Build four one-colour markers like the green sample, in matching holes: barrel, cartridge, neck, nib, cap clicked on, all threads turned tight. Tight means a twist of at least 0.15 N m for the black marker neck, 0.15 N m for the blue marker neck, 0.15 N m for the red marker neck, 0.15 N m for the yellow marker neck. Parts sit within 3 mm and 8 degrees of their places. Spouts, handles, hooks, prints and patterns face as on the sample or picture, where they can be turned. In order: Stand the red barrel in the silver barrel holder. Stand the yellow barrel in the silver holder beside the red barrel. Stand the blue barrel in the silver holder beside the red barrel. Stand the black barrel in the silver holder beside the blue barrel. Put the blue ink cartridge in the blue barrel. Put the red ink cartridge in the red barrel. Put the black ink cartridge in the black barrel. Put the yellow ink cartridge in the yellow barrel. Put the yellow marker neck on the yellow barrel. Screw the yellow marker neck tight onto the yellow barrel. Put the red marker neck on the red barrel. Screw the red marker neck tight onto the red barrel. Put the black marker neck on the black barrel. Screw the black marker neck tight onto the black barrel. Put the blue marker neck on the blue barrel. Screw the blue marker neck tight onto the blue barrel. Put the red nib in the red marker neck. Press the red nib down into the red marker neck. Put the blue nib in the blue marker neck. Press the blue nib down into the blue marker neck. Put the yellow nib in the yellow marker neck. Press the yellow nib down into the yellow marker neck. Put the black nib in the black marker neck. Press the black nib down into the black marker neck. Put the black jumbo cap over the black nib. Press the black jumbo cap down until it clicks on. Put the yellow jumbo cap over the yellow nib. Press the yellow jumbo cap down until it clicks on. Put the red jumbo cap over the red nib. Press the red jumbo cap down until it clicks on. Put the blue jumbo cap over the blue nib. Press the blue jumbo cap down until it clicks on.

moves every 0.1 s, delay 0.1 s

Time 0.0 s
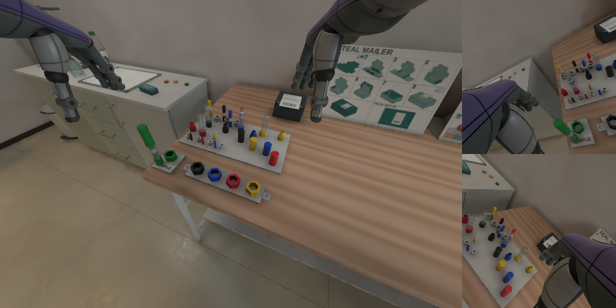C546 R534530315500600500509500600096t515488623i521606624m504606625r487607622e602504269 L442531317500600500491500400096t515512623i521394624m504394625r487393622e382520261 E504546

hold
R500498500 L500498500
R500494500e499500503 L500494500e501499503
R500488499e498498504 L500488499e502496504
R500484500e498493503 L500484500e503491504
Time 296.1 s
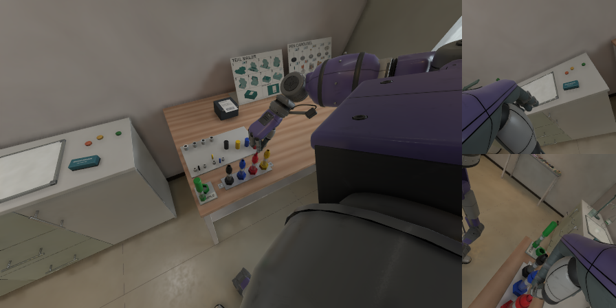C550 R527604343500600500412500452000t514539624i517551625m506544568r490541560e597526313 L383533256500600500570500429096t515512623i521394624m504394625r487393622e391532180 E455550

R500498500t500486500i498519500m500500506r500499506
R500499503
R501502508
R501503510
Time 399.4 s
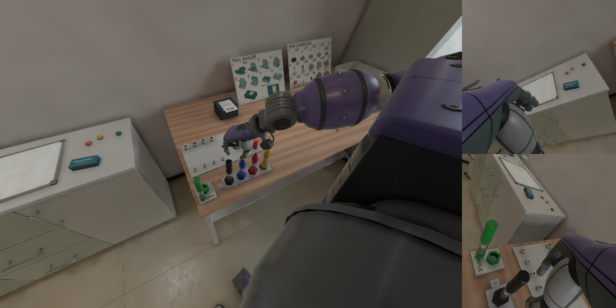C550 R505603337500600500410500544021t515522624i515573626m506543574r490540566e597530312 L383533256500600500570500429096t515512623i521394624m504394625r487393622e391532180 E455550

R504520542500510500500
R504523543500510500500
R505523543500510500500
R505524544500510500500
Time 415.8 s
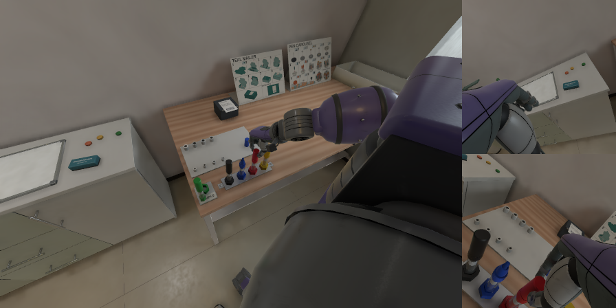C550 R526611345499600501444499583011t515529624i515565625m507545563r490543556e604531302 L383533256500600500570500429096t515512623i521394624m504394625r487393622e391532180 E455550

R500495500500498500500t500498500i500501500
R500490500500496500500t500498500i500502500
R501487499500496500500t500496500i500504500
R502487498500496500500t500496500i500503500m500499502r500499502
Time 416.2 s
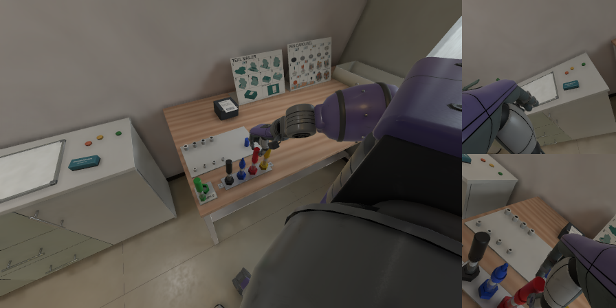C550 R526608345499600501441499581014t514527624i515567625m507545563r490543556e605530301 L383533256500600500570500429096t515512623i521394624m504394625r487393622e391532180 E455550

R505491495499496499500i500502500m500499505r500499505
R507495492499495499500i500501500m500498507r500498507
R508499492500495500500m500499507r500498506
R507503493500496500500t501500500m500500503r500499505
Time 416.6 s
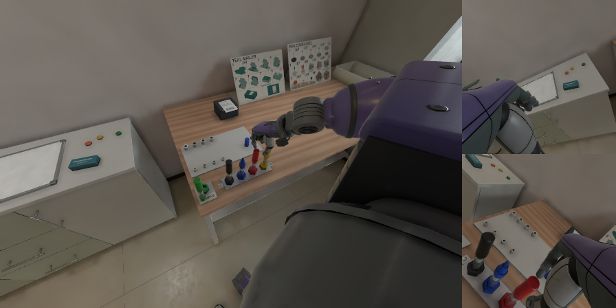C550 R528604343500600500436500577018t514524624i515570625m507543569r490541561e607527297 L383533256500600500570500429096t515512623i521394624m504394625r487393622e391532180 E455550

R504505495m500500502e502502495
R501506498500499500500m499500502r500500502
R500506500
R501507500i500501500m500500502r500500501
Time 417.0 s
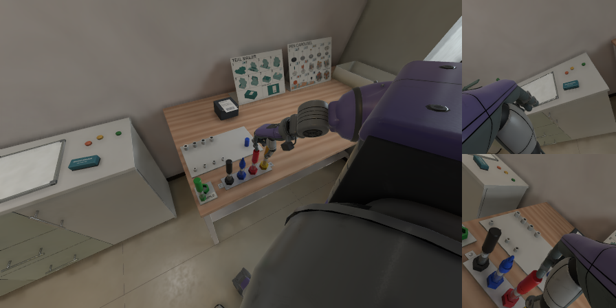C550 R529605341500600501434499575018t515524624i515569625m506543572r490540565e608527294 L383533256500600500570500429096t515512623i521394624m504394625r487393622e391532180 E455550

R501508500m500501502
R502510500i500502501
R502511500
R502513499
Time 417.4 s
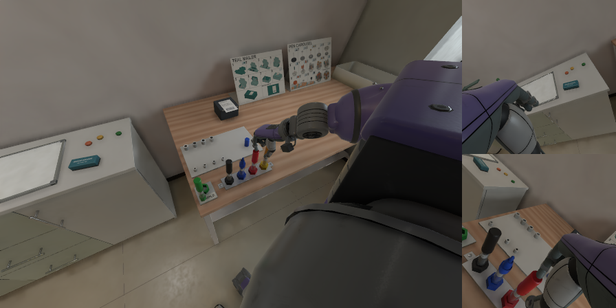C550 R529606342498600502433497575017t515524624i515568624m506544574r490540566e608527294 L383533256500600500570500429096t515512623i521394624m504394625r487393622e391532181 E455550

Ri500504502
hold
Ri500505502
Ri500506502
Ri499506502
Rt500499500i499508502
R504510500
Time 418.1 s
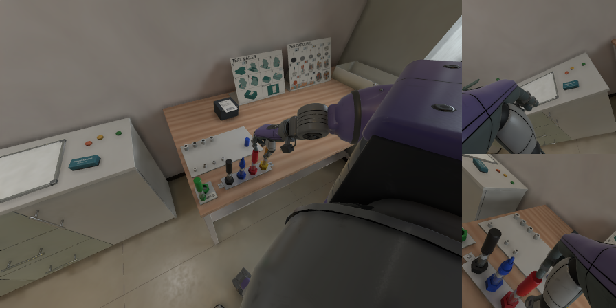C550 R529606342498600503433496574018t515524624i515568624m506544574r490540566e608528294 L383533256500600500570500429096t515512623i521394624m504394625r487393622e391532181 E455550

R504506500i500509503
R502499500
R501493501
R499490507i500501500
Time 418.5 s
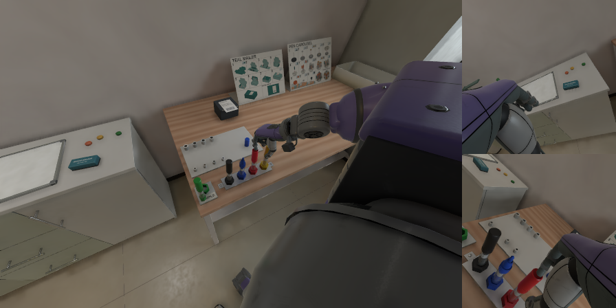C550 R530605341499600501434498575022t515523624i515576627m506544574r490540566e609527293 L383533256500600500570500429096t515512623i521394624m504394625r487393622e391532180 E455550

R497491514i500496498
R495501527i500494498
R493512539499501500500
R492520545
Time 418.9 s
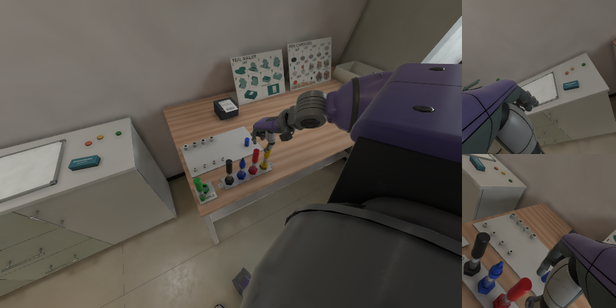C550 R528603348500600500434500575021t515523624i515573626m506544574r490540566e606526298 L383533256500600500570500429096t515512623i521394624m504394625r487393622e391532181 E455550

R492524546500501500500
R492526546
R492528547501501499500
R492529544
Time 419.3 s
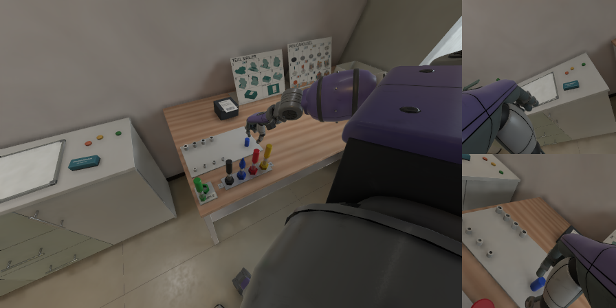C550 R525613368500600499435501576020t515523624i515572625m506544574r490540566e596530313 L383533256500600500570500429096t515512623i521394624m504394625r487393622e391532180 E455550

R493529538501501500500
R496525526
R499521515501501500500
R500511506
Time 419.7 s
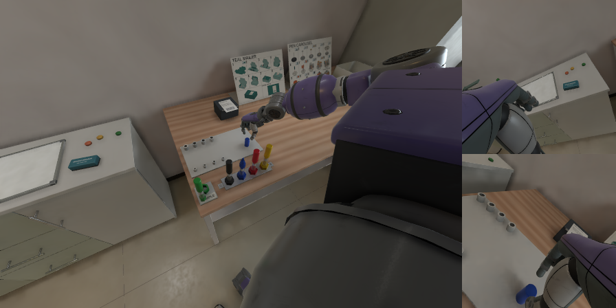C550 R522625384500600499435500576020t515523624i515572625m506544574r490540566e584535324 L383533256500600500570500429096t515512623i521394624m504394625r487393622e391532180 E455550

R500504502
hold
R501500500
R501501500
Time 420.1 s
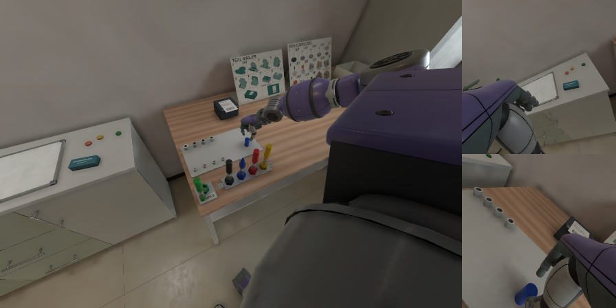C550 R522628386500600500436500577020t515523624i515572625m506544574r490540566e582537326 L383533256500600500570500429096t515512623i521394624m504394625r487393622e391532180 E455550

R501505500
R501510500
R501513500
R500513499e492502505
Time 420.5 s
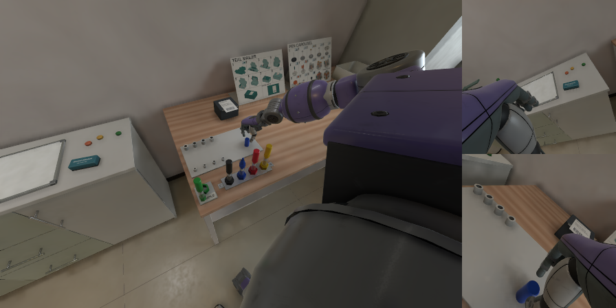C550 R522631386500600500436500577020t515523624i515572625m506544574r490540566e581537326 L383533256500600500570500429096t515512623i521394624m504394625r487393622e391532180 E455550

R500510500
R500506501
R501505499
R500501500
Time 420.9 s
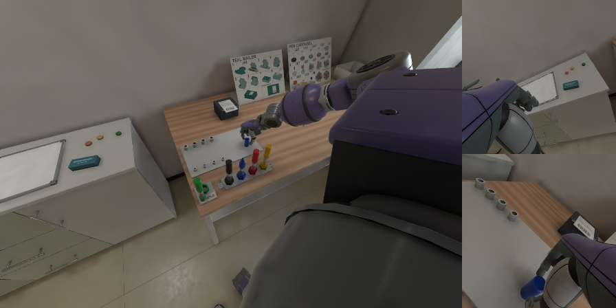C550 R522635386500600500436500577020t515523624i515572625m506544574r490540566e579538328 L383534256500600500570500429096t515512623i521394624m504394625r487393622e391532180 E455550

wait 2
Rt500502500i500497500
Rt500504500i500495500
Rt500504500i500495500
Rt500504500i500495500
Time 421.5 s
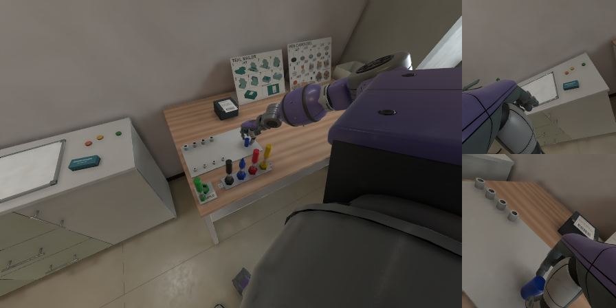C550 R522635386500600500436500577018t515524624i515570626m506544574r490540566e579539328 L383533256500600500570500429096t515512623i521394624m504394625r487393622e391532180 E455550

Rt500504500i500495500
Rt500504500i500495500
Rt500504500i500494500
Rt500503499i500496499
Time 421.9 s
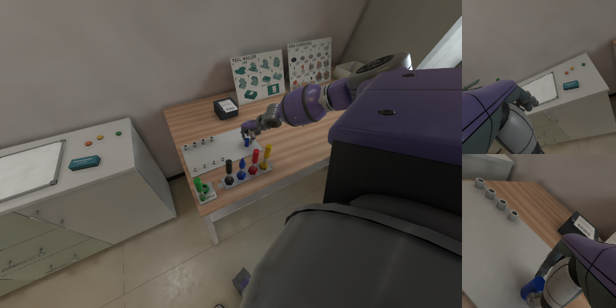C550 R522635386500600500436500577011t515528625i515565626m506544574r490540566e579539328 L383533256500600500570500429096t515512623i521394624m504394625r487393622e391532180 E455550

Rt500508498i501491497m500500498r500500498
Rt501513496i502487495m500500497r500500497
R500499500i502488496
R500492499t502515496i502488496m500500497r500500497
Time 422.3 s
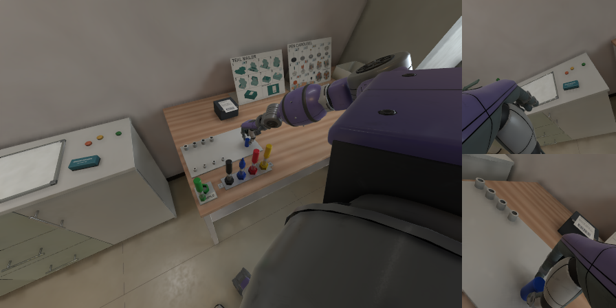C550 R522635386500600500436500577010t515528624i515562625m506544573r490540564e579539328 L383533256500600500570500429096t515512623i521394624m504394625r487393622e391532180 E455550

R499482496500499500500m500500497r500500497
R497473486500498500500m500500497
R496468475500497500500m500500497r500500497
R494467466
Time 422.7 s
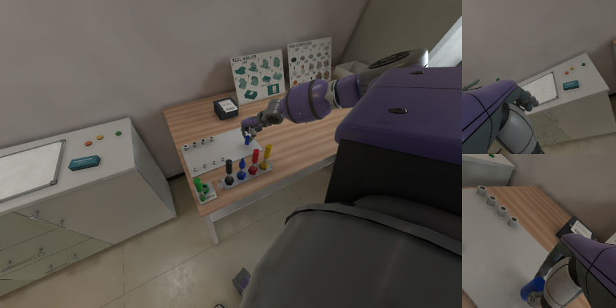C550 R522628383500600500435500576010t515529624i515562625m506544569r490540561e583536325 L383533256500600500570500429096t515512623i521394624m504394625r487393622e391532180 E455550

R492468461500498501500t502514496m500500497r500501497
R491470459500497501500
R492472458500497500500m500500497r500501498
R492472456500497500500
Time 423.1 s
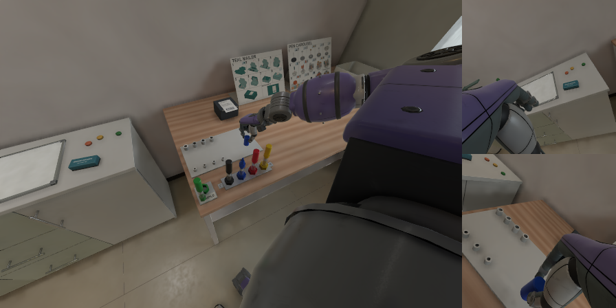C550 R518614367499600501432499573009t515529624i515562625m506544566r490541557e593531316 L383534256500600500570500429096t515512623i521394624m504394625r487393622e391532180 E455550

R491473456m500501497r500501499e517497481
R492476458500498501500
R493483463500497501500
R494493472499497500500
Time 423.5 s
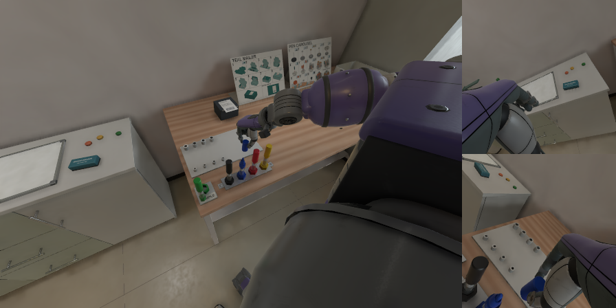C550 R515602348499600502430498571010t515529624i515563625m506545563r490542556e601529308 L383533256500600500570500429096t515512623i521394624m504394625r487393622e391532180 E455550

R496503483
R498505492
hold
hold
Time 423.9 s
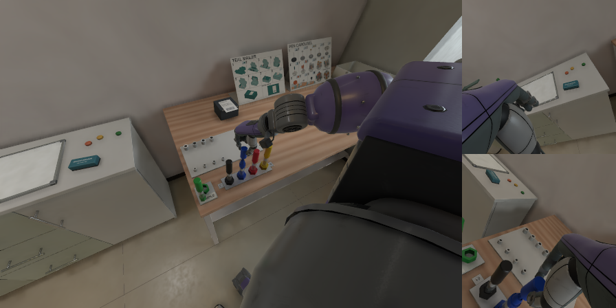C550 R513601339499600502428498569010t515529624i515563625m506545562r490542556e601529307 L383533256500600500570500429096t515512623i521394624m504394625r487393622e391532180 E455550

hold
R499506501
R499512501499499499500
R499515500
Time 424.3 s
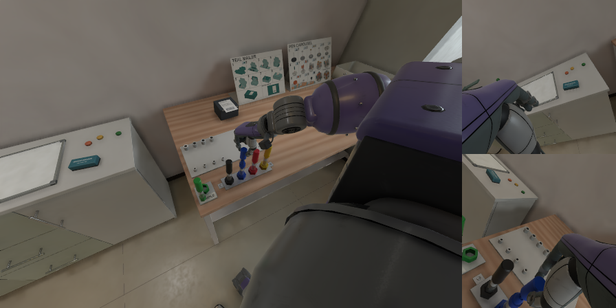C550 R513602339499600501428498569010t515529624i515563625m506545562r490542556e601529307 L383533256500600500570500429096t515512623i521394624m504394625r487393622e391532180 E455550

R500516500
R500514500
R500511500
R500508500
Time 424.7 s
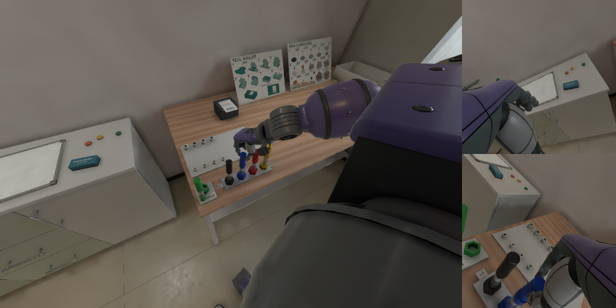C550 R513609339500600500427499569010t515529624i515563625m506545562r490542556e599530310 L383533256500600500570500429096t515512623i521394624m504394625r487393622e391532180 E455550

R500505500
hold
R500501500
hold
hold
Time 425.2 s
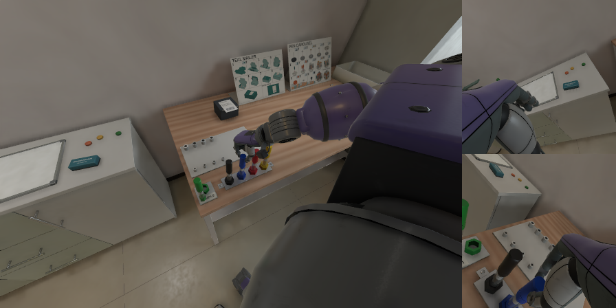C550 R513611339500600501427499569010t515529624i515563625m506545562r490542556e598530311 L383533256500600500570500429096t515512623i521394624m504394625r487393622e391532180 E455550

R500499500t501510498i502490498r500501500
Rt500503499i500497499r500501500
R500499500t500499500i500501500r500499500
R500498500t500499500r500499500
R500494500500498500500t500498500i500502500
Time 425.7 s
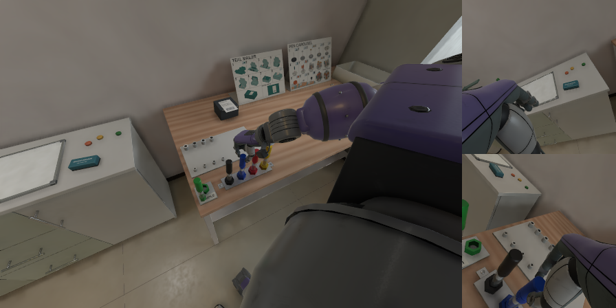C550 R513611339500600500427499569011t515529624i515563626m506545562r490543556e598530311 L383533256500600500570500429096t515512623i521394624m504394625r487393622e391532180 E455550

R500490500500496500500t500498500i500502500
R501488500500496500500t500495500i500505500m500500502r500500502
R502487499500496500500t500497500m500499506r500499505
R506490496500495500500r500499505
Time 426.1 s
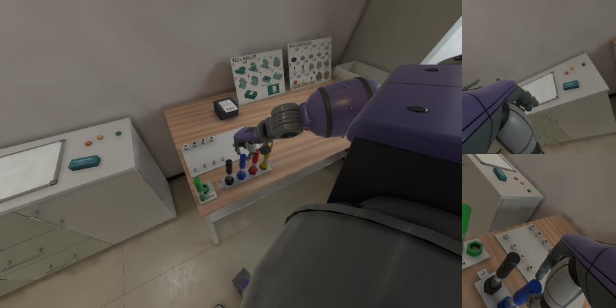C550 R513607339500600501424499565016t515525624i515567626m506545563r490542556e600529309 L383533256500600500570500429096t515512623i521394624m504394625r487393622e391532180 E455550

R510495494500495500500m500500506r500499506e509498486
R510500493500496500500m500499505r500499505
R508503494500496500500m500499505
R505506497r500500502
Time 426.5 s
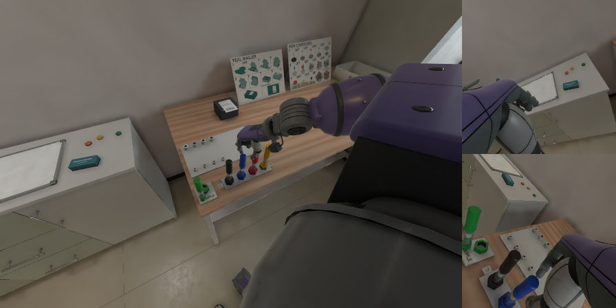C550 R516604337500600501420499561019t515524624i515570626m506544569r490541563e603528304 L383533256500600500570500429096t515512623i521394624m504394625r487393622e391532180 E455550

R501506499m500500502r500500501
R500506500
R501507500499500499500
R502508500i499501500
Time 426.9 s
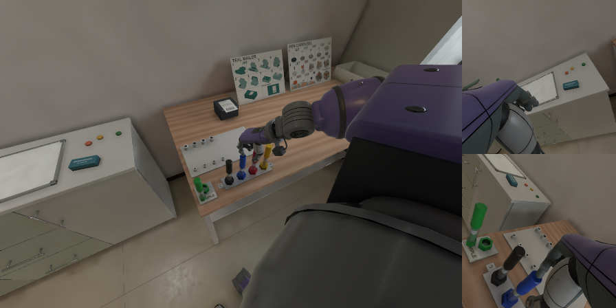C550 R517606336499600501419499558018t515523624i516569625m507543573r490540566e604527304 L383533256500600500570500429096t515512623i521394624m504394625r487393622e391532180 E455550

R502510500i499502500
R502511500
R503513500
Ri500504502
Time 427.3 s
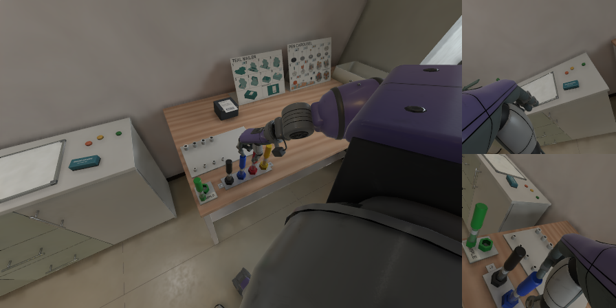C550 R517606336498600501418498558017t515523624i515568624m507543574r490540566e603527304 L383534256500600500570500429096t515512623i521394624m504394625r487393622e391532181 E455550

Ri500505502
Ri500506503
Ri500506503
Ri499507503
hold
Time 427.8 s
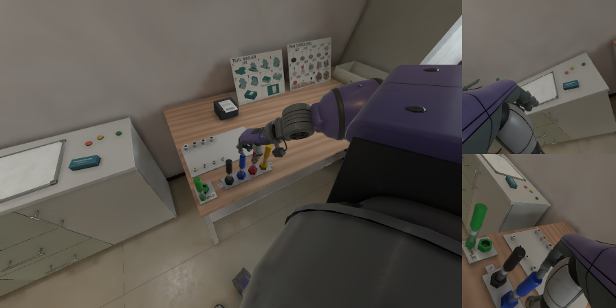C550 R516606337497600502418497558017t515523624i515568624m507543574r490540566e603527304 L383534256500600500570500429096t515512623i521394624m504394625r487393622e391532181 E455550

Rt500497500i499510502
R503510500t500493500i500516501
R503506500i500517501
R503500501i501514500
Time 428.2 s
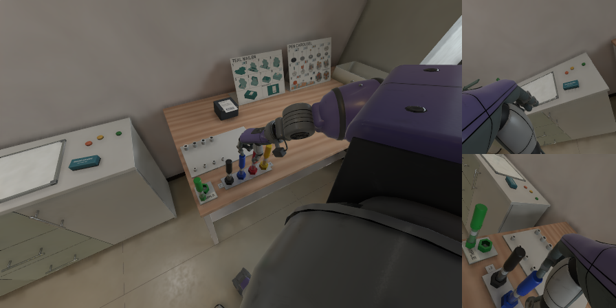C550 R517606336497600502418497558023t515521624i514573626m507543574r490540566e604527304 L383534256500600500570500429096t515512623i521394624m504394625r487393622e391532181 E455550

R502492501
R500481501i500499500
R502474501i500492500
R509473504i500491500e508494484
